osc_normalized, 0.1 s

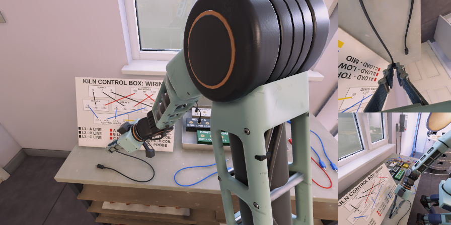R 399 400 74, 15 72 -67, -98 20 -1, 11. Base. Camera 5 142 588, 77 6 -63, 8 -100 0

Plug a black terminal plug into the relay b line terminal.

[0.040, -0.103, 0.106, -0.070, -0.038, 0.016, 1.00, 0.000, 0.000, 0.000]
